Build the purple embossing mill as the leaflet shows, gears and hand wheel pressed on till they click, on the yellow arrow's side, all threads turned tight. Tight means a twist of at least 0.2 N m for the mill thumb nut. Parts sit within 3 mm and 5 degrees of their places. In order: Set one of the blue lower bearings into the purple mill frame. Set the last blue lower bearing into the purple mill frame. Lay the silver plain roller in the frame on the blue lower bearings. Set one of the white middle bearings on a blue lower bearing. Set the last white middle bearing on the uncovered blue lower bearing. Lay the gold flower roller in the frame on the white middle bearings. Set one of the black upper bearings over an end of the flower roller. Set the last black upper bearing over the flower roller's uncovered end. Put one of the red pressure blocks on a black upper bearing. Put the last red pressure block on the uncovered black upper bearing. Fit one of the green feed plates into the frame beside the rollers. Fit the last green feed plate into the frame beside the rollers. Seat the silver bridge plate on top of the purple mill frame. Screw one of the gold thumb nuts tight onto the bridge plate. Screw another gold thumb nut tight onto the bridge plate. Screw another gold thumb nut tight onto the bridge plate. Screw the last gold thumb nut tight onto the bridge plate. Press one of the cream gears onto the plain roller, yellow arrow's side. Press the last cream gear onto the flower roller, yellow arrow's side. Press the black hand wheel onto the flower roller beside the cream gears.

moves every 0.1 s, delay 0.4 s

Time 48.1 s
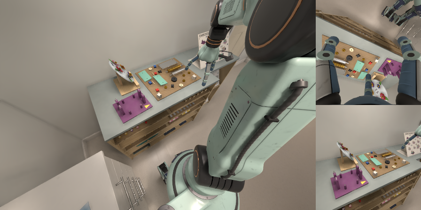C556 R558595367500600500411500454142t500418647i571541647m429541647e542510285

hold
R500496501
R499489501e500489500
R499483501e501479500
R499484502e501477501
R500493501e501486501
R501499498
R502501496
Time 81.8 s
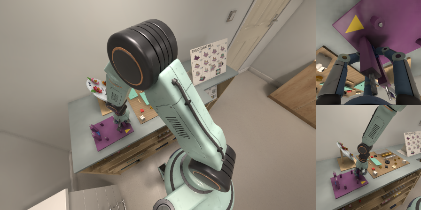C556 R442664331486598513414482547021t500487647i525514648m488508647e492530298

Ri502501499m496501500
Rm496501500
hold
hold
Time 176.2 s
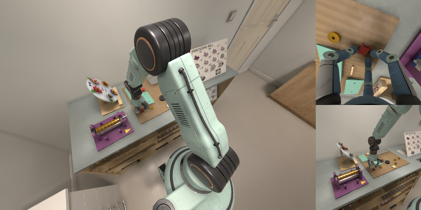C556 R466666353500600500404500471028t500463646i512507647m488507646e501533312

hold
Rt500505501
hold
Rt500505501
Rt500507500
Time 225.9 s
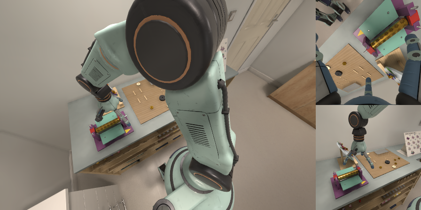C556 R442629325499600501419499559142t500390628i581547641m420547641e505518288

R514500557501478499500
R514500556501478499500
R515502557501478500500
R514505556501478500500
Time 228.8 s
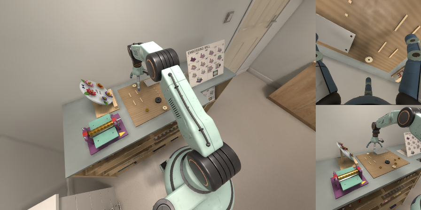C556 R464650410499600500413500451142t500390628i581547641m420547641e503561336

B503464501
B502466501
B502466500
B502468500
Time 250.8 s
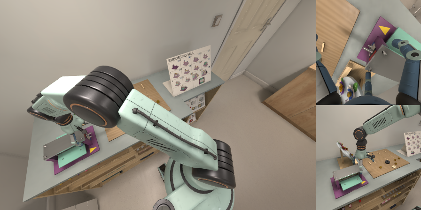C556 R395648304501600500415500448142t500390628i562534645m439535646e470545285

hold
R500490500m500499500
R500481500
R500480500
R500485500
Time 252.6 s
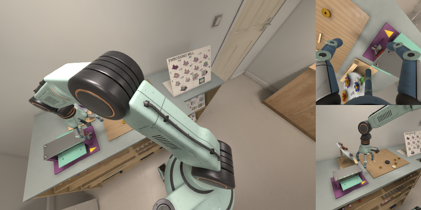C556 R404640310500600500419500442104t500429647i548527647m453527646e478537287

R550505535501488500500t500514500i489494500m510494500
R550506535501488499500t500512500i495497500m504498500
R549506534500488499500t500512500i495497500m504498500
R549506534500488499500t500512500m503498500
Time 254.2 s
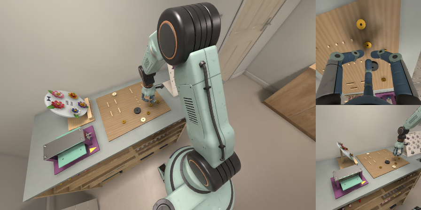C556 R485654365500600499474499403018t500479643i513508642m487508642e514528313

hold
hold
R500509501
R500517501
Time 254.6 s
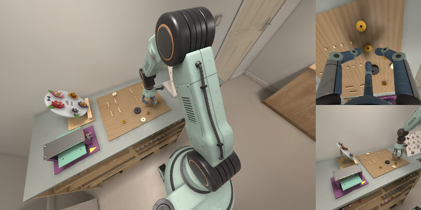C556 R486657365500600500475500403038t500473646i523514647m477514647e513529315

R499519501
R500517501
R500515500
R500513500
R500508500
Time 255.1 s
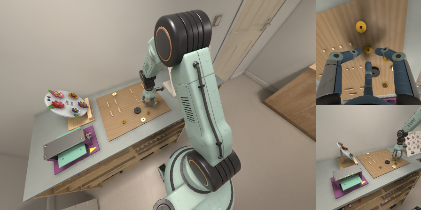C556 R486661366500600500475500403039t500473646i523514647m476514647e512531317

hold
hold
Rt500505500i496497500m504498500
hold
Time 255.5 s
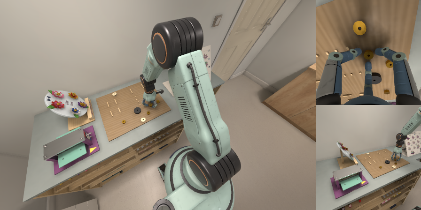C556 R485668366500600500475500403039t500473646i523514647m476514647e510535320

Ri496497500m504498500
Rt500505500i496498500m504497500
Ri496498500m504497500
Rt500504500i496498500m504497500
Rt500505500i495497500m505498500
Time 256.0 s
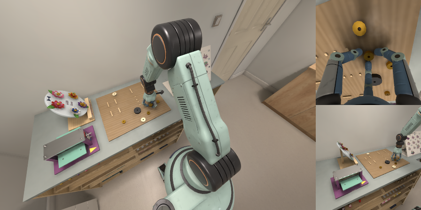C556 R486669366500600500475500403033t500476646i521512647m479512647e510535320

Rt500501500i499499500m501500500
Rt500505498i493496496m507496496
Rt500510495i486492492m514492492
Rt500514493i482490489m518490489
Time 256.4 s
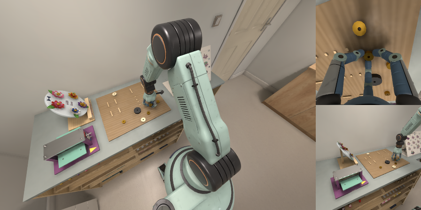C556 R486669366500600500475500403023t500481647i517510647m483510647e510535320

Rm517491490
Rt500510495i485492492m514492492
Rt500508496i488493494m512494494
hold
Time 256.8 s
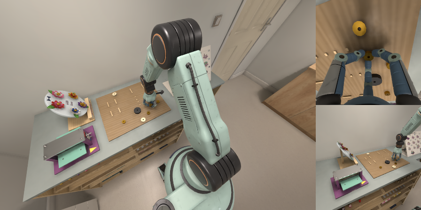C556 R486669366500600500475500403020t500482646i516509646m484508646e510535320

R500499500
R500495500
R500489500
R500483500
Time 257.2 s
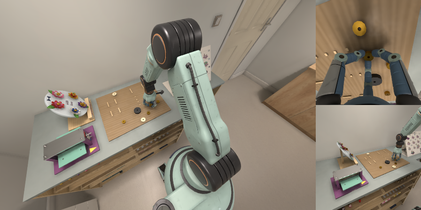C556 R486669366500600500475500403020t500482646i516509646m484508646e510535320

R500479500
R500480500
R500485500
R500492500
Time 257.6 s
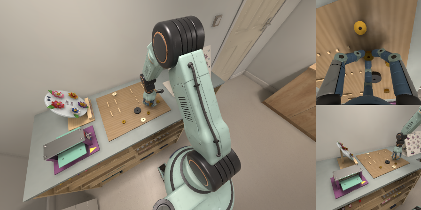C556 R486665366500600500475500403020t500482646i516509646m484508646e511534319

R500497500
hold
hold
R492496493500496500500
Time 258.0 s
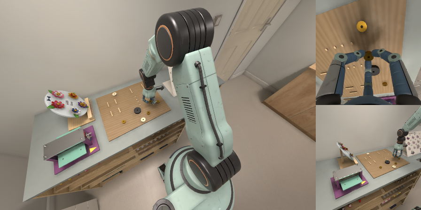C556 R486658366500600500475500403020t500482646i516509646m484508646e513530315

R482492485500492500500
R470489476500488500500
R462488469500484500500
R456486465500482500500
R455486464499482500500t500510495i487493493
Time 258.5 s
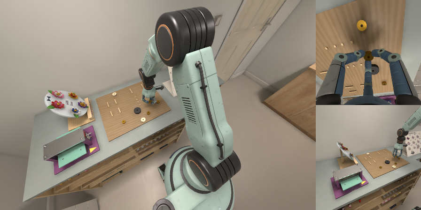C556 R484657365500600500477500403020t500482646i516508646m484508646e512529314

R454486463499481500500t500511495i485492492m514493493
R455486463499481501500t500512494i483491491m516492492
R455487463499481501500t500513494i483491490m517492491
R455487463499481500500
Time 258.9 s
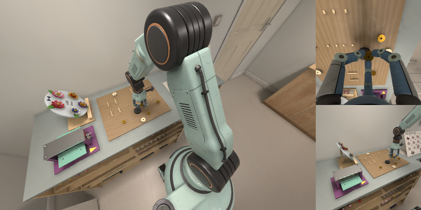C556 R469651352501600501499501400020t500482646i516508646m484508646e507526306

R454488463499482500500
R454488463499482501500
R455489464500481501500t500511495i484492491m515492492
R455490463500481500500t500512494i483491490m517491491
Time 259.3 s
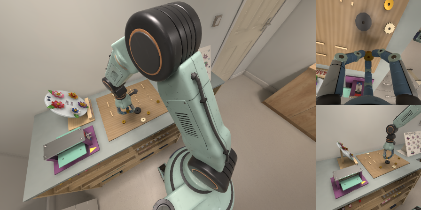C556 R448645336501600500528500404019t500483646i516509646m484508646e500524297

R455490463499481500500
R454490463499481501500
R454491463499482501500
R455491463499482501500
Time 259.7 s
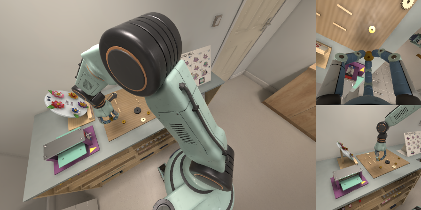C556 R428640320501600500554500416019t500483646i515509646m484509646e492526290

R457491465500482501500t500511495i485491492m515493492
R461492468500483500500t500512494i483491490m517492491
R471494476500488500500
R481496485499492501500
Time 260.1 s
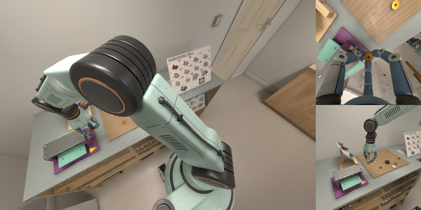C556 R407636303501600500576499435019t500483646i515509646m484508646e481532283

R491498493499496501500
Rt500510495i485492492m514493492
R500499500t500508496i488493494m512494494
hold
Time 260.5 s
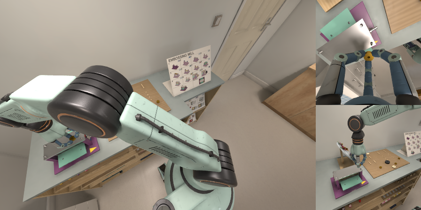C556 R391632290502600501589499455019t500483646i515509646m484509646e472541277

R500500500
Ri488494494
B500502500
B500507500
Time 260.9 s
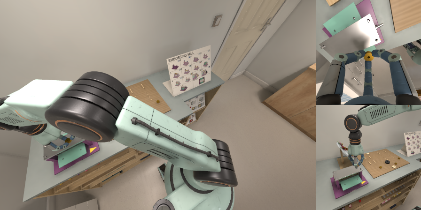C556 R388632288501600500591499458019t500483646i515509646m484509646e470542276

R499500500 B500513500
B500520500
B500526500
B500530500
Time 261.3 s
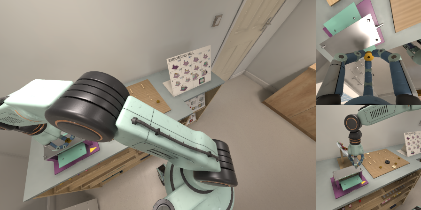C556 R388632288501600500591499458020t500483646i516509646m484509646e470542276

B500532499
B500533499
B500532500
B500530500
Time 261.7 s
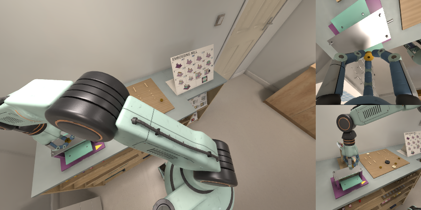C556 R388632288501600500591499458020t500483646i516509646m484509646e471542277

B499527500
B499523500
B500516500
B500509500
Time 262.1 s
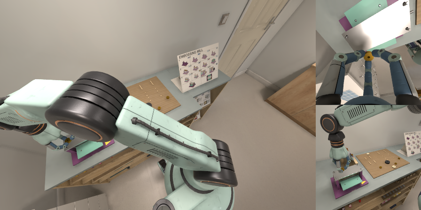C556 R388632288501600500591499458020t500483646i516509646m484509646e472542277

hold
hold
hold
hold
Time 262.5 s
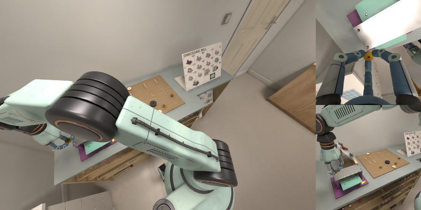C556 R389632288501600500591499458020t500483646i516509646m484509646e471542277

hold
R498507499
R496514498
R497516498
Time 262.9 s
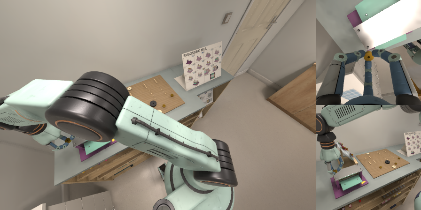C556 R388632288501600500591499458020t500483646i516509646m484509646e470542276

R499514499
R500509500
hold
hold
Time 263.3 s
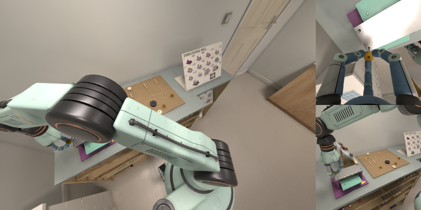C556 R387636288501600500591499458020t500483646i516509646m484509646e469544276

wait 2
R501503501t500508497m513495495
R502505502
R501504502
hold
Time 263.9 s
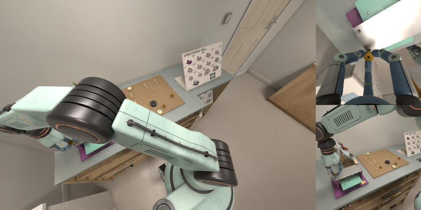C556 R387639287501600500591499458020t500483646i516509646m484509646e468545276

hold
hold
hold
R500500499
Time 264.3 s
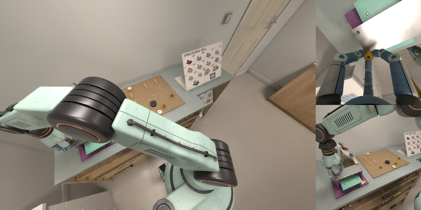C556 R388640288501600500591499458020t500483646i516509646m484509647e468545277

R499500499
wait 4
Rm513494493
hold
hold
R501501500
R501502500
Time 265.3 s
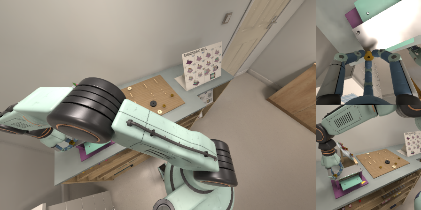C556 R387640288501600500591499458020t500483646i516509646m484509647e467546276

R501504500
R500505500
R500504501t500509496i486493493m513494493
R500501501t500508497i487494494m512494494
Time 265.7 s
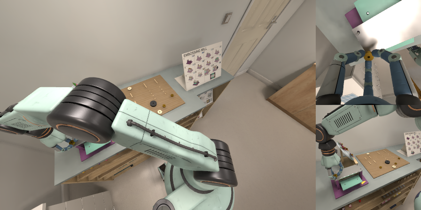C556 R388640288501600500591499458020t500482646i516509646m485509646e467546276

hold
hold
Rt500508496
hold
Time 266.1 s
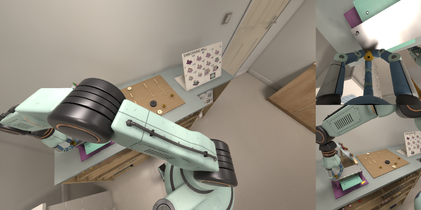C556 R388642288501600500591499458020t500483646i516509646m484509646e467546277

hold
R500501500
R500503500
R500504500
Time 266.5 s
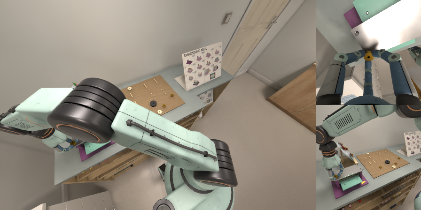C556 R388642288501600500591499458020t500483646i515509646m484509646e467546277

R500503500500503500500t500508496i487492493m514494493
R500502501500522500500
R501502501500543500500t500510496i485491492m516493492
R501501500500552500500t500511495i483492491m517491490
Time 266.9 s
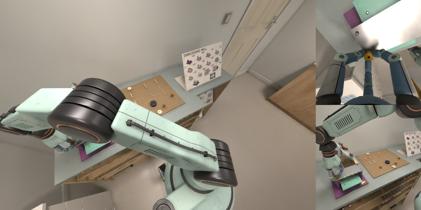C556 R388643288501600500591499458020t500483646i515510646m484509646e467546277

R501501500500555499500i482492490m517489490
R501501500500555499500i481493491
R501501500500553500500i481494490
R501501500500554500500
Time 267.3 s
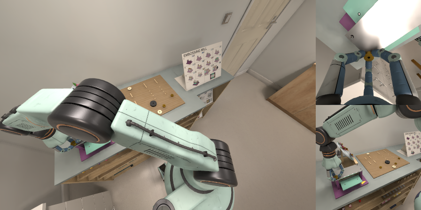C556 R388643288500600500579499439019t500483645i516508646m485510646e467546277

R500501500500553499500
R500501499500553499500
R500501499500554500500
R500501499500554500500
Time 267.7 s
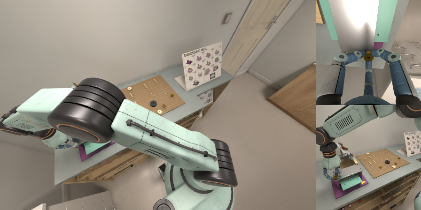C556 R388643288500600499498499400019t500483646i516507646m485510646e467546277

R500501499500553500500i481495491m516488491
R499501499500553500500
R499501499500553500500
R499501499500553500500
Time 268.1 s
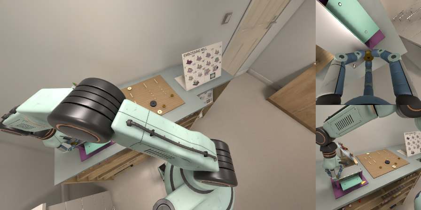C556 R388643288501600499433500426019t500483646i515508646m485510646e467546277

R499501500499553500500
R499501500499553500500
R499501500500554500500
R499501500500554500500
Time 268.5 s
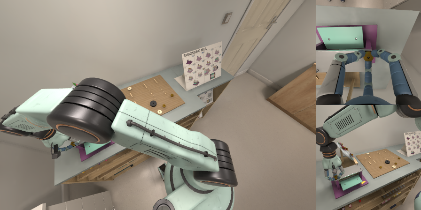C556 R388643287500600500400500509019t500483646i515508646m484509646e467546276

R499501500500553500500
R499501500500554500500
R499501500500553500500
R499501500500554500500i483494491m518490489
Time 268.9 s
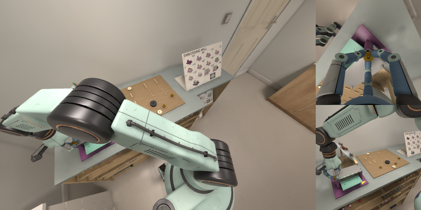C556 R388643287500600500438500579019t500483646i514508646m484509646e467546276

R499501501500554500500
R500501501500553500500
R500500500500554500500
R500500500501554500500
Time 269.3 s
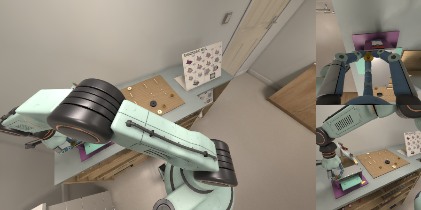C556 R388643287500600500515500599019t500483646i514509646m483509646e467546276

R500501500501550500500
R500500500500531500500
R500500500500511500500
hold
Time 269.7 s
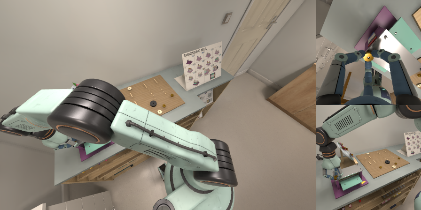C556 R388643288501600500577500564019t500483646i515508646m484509646e467547277

hold
Rt500509496i487496494m513491493
Rt500503499i495499498m505497498
Rt500499500i501500500m499501500
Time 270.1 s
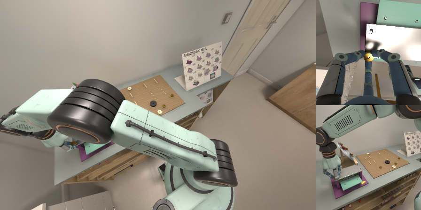C556 R388643288501600500599499511019t500483646i515508646m484509646e467547276

Rt500497500i503501500m497502500
R500501500t500495500i504502500m496502500
Rt500493500i506504500m495503500
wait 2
R500500500500496500500
R500500500500477500500
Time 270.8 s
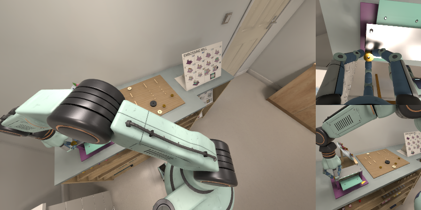C556 R388643288501600500599499511026t500480646i518510646m481511646e467547276

R500500500500457500500
R500500500500447500500
R500500500500445500500
R500500500500446500500
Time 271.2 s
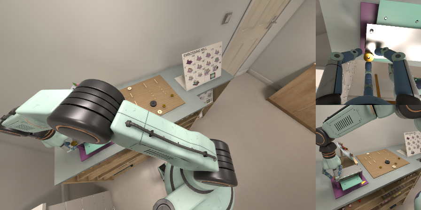C556 R388644288501600501599499514036t500474646i523513646m477513646e467547276

R500500500499445500500
R500500500499446500500
R500500501500446500500
R500500501500446500500
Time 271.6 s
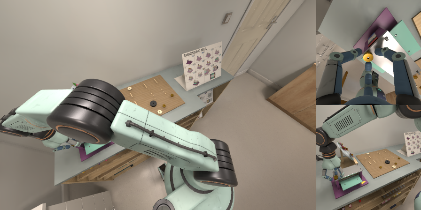C556 R388644288500600501565499576036t500474646i523513646m477513646e467546276

R500500500500446500500
R500500500500447500500
R500500500500446500500
R500500500500446500500
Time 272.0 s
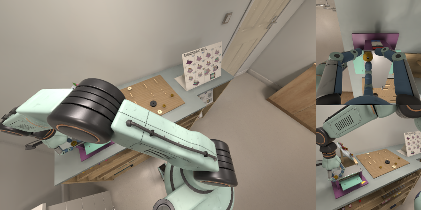C556 R388644288500600500487500599036t500474646i523513646m477513646e467546276

R500500500500445500500
R500500500500445500500
R500500500500446500500
R500500500500446500500
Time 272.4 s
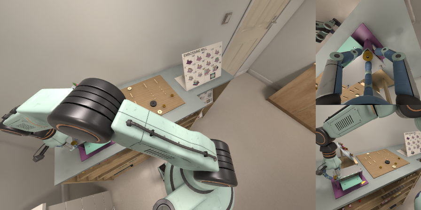C556 R388643288500600500418500558036t500474646i523513646m477513646e467546277

R500500500500446500500
R500500500500446500500
R500500500500445500500
R500500500500446500500
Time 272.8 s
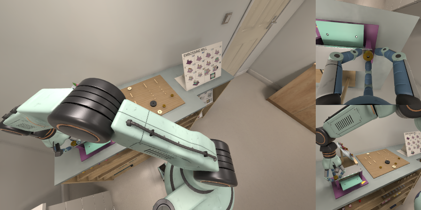C556 R388643288500600499402500478036t500474646i523513646m477513646e467546277

R500500500500447500500
R499500500500445500500
R499500500500446500500
R500500500500447501500
